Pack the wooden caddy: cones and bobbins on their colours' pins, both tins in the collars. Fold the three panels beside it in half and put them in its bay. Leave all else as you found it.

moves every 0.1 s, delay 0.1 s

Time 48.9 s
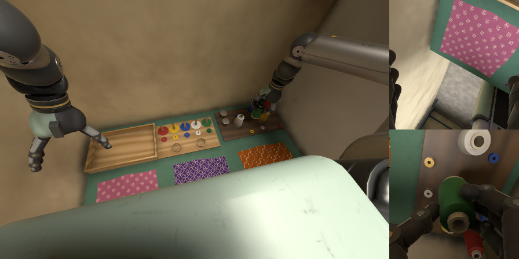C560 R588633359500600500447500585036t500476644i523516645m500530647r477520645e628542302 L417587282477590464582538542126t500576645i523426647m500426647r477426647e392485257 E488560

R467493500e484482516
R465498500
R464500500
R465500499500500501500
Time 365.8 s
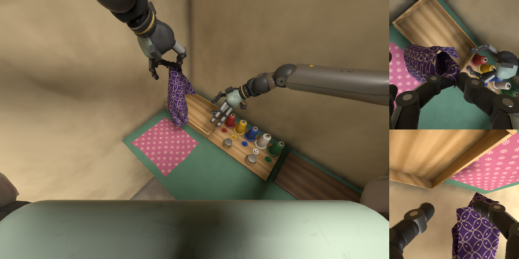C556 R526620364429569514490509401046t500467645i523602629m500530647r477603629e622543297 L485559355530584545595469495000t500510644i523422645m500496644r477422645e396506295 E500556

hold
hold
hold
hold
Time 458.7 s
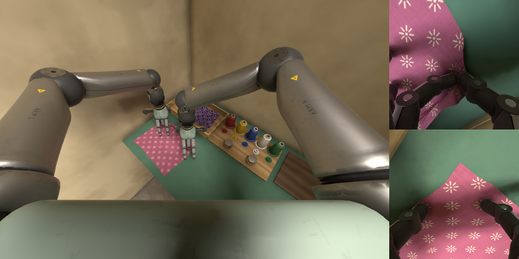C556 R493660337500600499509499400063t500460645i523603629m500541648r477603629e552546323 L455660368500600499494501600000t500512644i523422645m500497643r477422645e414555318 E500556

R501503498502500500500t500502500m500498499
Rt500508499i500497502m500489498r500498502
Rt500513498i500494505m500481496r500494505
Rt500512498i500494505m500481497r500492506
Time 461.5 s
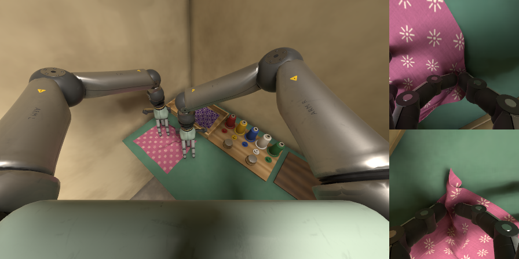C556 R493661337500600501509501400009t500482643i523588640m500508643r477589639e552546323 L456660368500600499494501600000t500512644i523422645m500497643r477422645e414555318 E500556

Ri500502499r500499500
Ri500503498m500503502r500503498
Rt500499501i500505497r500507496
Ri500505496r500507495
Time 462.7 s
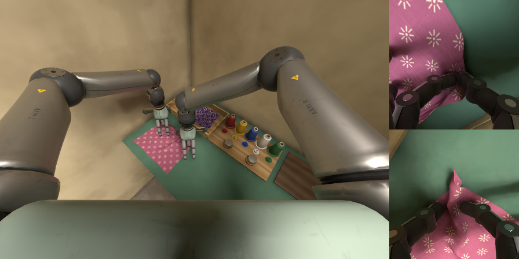C556 R494660337500600501509501400018t500479645i523600632m500515646r477601631e553546323 L455660368500600499494501600000t500512644i523422645m500497643r477422645e414555318 E500556

R511499500t500499500i500502498
R513500501
R514501501t500502499r500502498
R513501501t500504499
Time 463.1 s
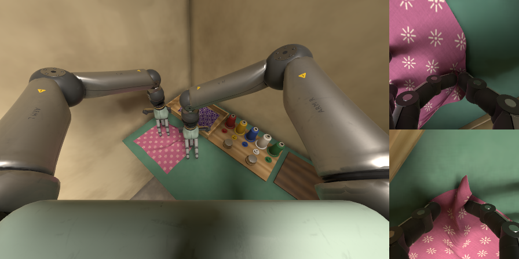C556 R498659338500600501509501400028t500474646i523602629m500520647r477601631e556544323 L456660368500600499494501600000t500512644i523422645m500497644r477422645e414555318 E500556

R510501500t500506499
R507501499t500505498m500497499r500501499 Lm500517491
Rt500509497i500497503m500490497r500499500
Rt500513496i500494505m500485495r500496503
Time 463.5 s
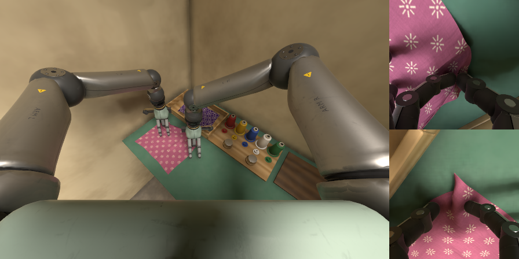C556 R501659338500600501509501400027t500473646i523603629m500519646r477600631e559544323 L456660368500600499494501600000t500511644i523422645m500496644r477422645e414555318 E500556

Rt500514496i500494505m500486495r500494505
Rt500512497i500494505m500493498r500495504
Rt500509498i500494505m500499501r500496503
Rt500507498i500494505m500503502
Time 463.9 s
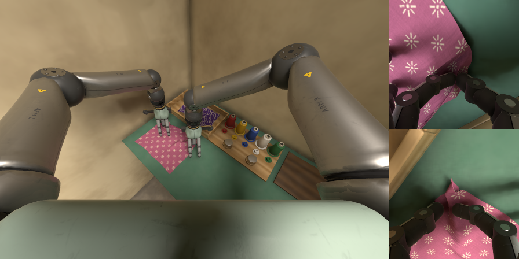C556 R500659338499600501509501400008t500479645i523596635m500505642r477593637e560544323 L456660368500600499495501600000t500511643i523422645m500495645r477422645e414556318 E500556

Rt500506499i500496503m500504502r500499500
Rt500505499i500500499m500504502r500502498
Rt500505499i500503498m500504502r500504497
Rt500505499m500504502r500507495
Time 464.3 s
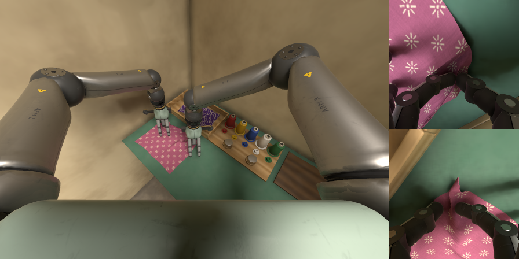C556 R500659338499600501509501400014t500478646i523592638m500509644r477589640e560544323 L456660368500600499495501600000t500511643i523422645m500495645r477422645e414556318 E500556

R501501499t500505499i500501499r500508494
R498501501i500504497r500507494
R495501502i500505496m500502500r500506495
R493500502t500505499
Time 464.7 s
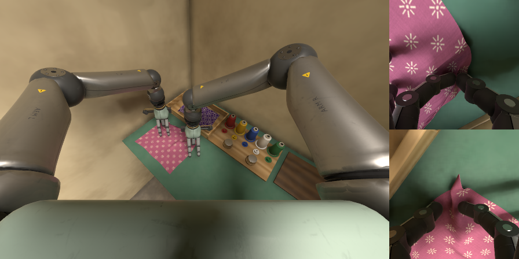C556 R499659339500600501509501400017t500477646i523594636m500512646r477594636e559544323 L456660368500600499494501600000t500511643i523422645m500496645r477422645e414556318 E500556

R494500501i500504496r500506495
hold
Ri500502498
hold
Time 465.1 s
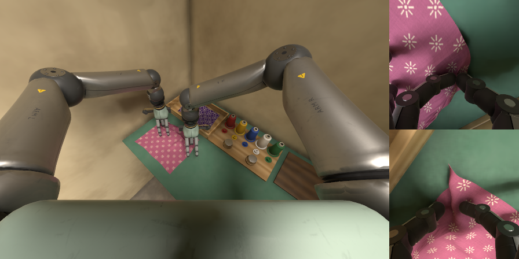C556 R497659340500600501509501400016t500480645i523597634m500513646r477598634e556545323 L455660368500600499494501600000t500511643i523422645m500496645r477422645e414555318 E500556

Ri500502498r500504496
R499500500t500501499i500503498m500501500
R498499499m500502500
R498498499t500498500i500503497m500506501r500502498
R498497499t500501500i500504497m500503501
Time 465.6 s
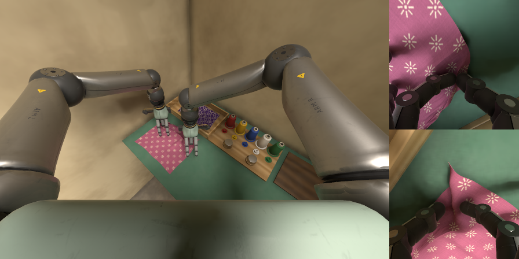C556 R497659340500600501509501400017t500480645i523597634m500515646r477597634e556545323 L455660368500600499494501600000t500511643i523422645m500496645r477422645e414555318 E500556

R499497499t500497500m500505501
R500497499t500499500i500503497m500501500
R500497499t500495500i500504496m500504500
R500498499t500494500m500507500
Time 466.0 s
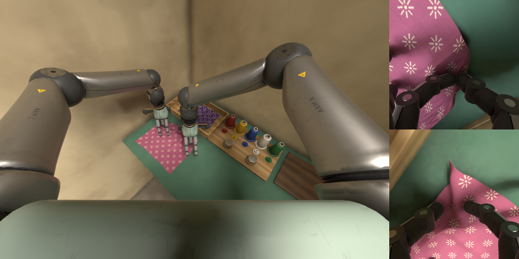C556 R496657340500600501509501400023t500478645i523597634m500519647r477596635e555544323 L455660368500600499494501600000t500511643i523422645m500496645r477422645e414555318 E500556

R500499499t500491500i500502498m500510500
Rt500491500m500510500
Rt500494500m500506500
Ri500504496
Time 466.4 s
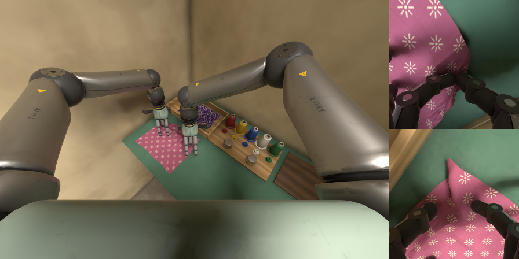C556 R496657340500600501509501400042t500470645i523595635m500529647r477596635e555543323 L455660368500600499494501600000t500511643i523422645m500496645r477422645e414555318 E500556

Rt500501500i500505496m500499500
R503500499t500501500
R506500500
R511501500i500504496
R514502500t500501500i500504496m500499500r500507494
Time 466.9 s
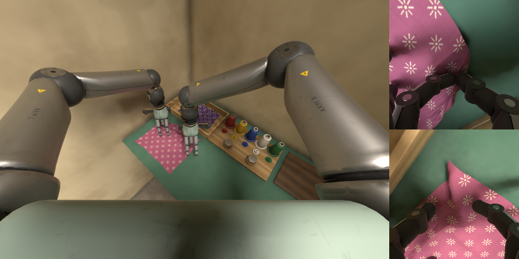C556 R497656340500600501509501400043t500469645i523599633m500529647r477596635e557543323 L455660368500600499494501600000t500511643i523422645m500496645r477422645e414555318 E500556

R515502501
R515502501m500499500
R512503500t500501500
R507502500t500506498i500503497m500492498r500502498
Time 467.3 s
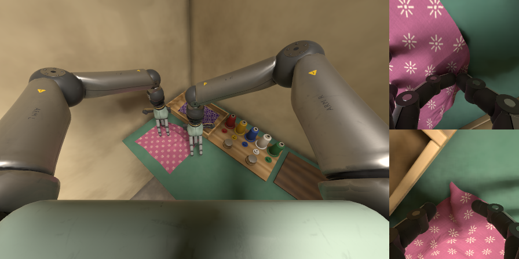C556 R503657340500600501509501400041t500469645i523599633m500528647r477600632e562543323 L455660368500600499494501600000t500511643i523422645m500496645r477422645e414555318 E500556

R504502499t500503500i500504496m500497500r500502498
R502501499t500504499i500504497m500495499
Rt500499501m500501501
Rt500503500m500498500
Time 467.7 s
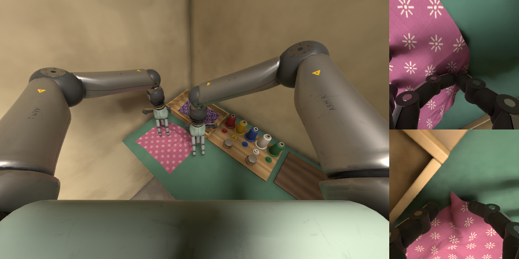C556 R505658341500600501509501400033t500473645i523599633m500524646r477600632e564543323 L455660368500600499494501600000t500511643i523422645m500496645r477422645e414555318 E500556

Rt500502500m500497500
Rt500501500i500501499m500500501
Rt500502500m500499500
Rt500505499i500499501m500494498r500502498
Rt500500501i500500499m500499500r500503497
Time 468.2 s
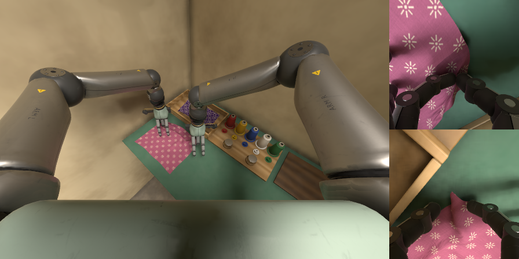C556 R505658341500600501509501400030t500475645i523602629m500522647r477600632e564543323 L455660368500600499494501600000t500511643i523422645m500496645r477422645e414555318 E500556

Rt500502500m500498500
Rt500503499i500500499m500497499r500503497
Rt500501500i500501499m500501500
Rm500501500
Rt500505499i500500501m500493498r500503498
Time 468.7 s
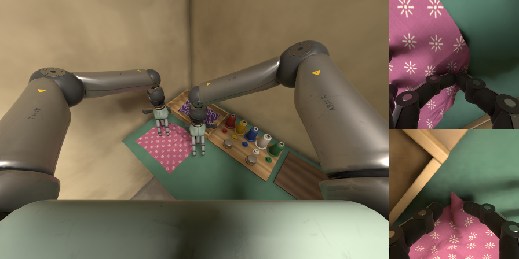C556 R505658341500600501509501400024t500478645i523602629m500519646r477599633e564543323 L455660368500600499494501600000t500511643i523422645m500496645r477422645e414555318 E500556

Rt500511496i500497503m500483494r500499500
Rt500499500i500497503m500502501r500499500
Rt500498501i500501500m500506503r500504497
Rt500498502m500506504
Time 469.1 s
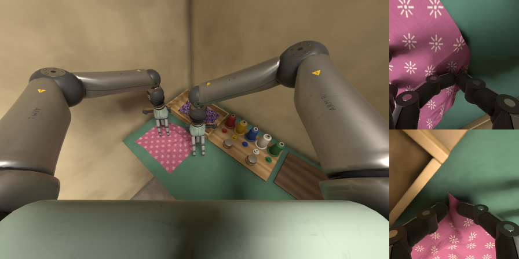C556 R505658341500600501509501400013t500482643i523600631m500513644r477598633e564543323 L455660368500600499494501600000t500511643i523422645m500496645r477422645e414555318 E500556

Rt500500501i500501499m500499500
Rt500499500m500500501
Rt500502500i500501499m500499500
Rt500504499i500501499m500494498r500498501
Rt500499501i500502498m500499500r500499500
